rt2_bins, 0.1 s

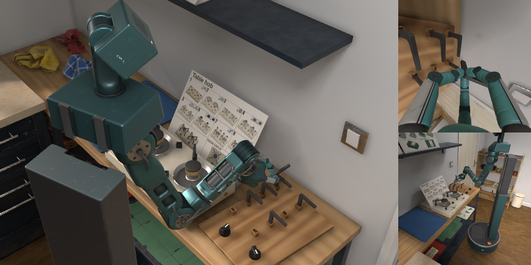R 514 -231 180, 71 -37 -60, 32 -59 74, 4, tips 0 -10 151, 10 6 152, -9 5 152. Base. Camera -655 -604 1343, 68 38 -63, 49 -87 0

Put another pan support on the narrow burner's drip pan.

0 129 136 129 105 139 150 248 128 128 128 128 128 128 128 129 127 128 128 128
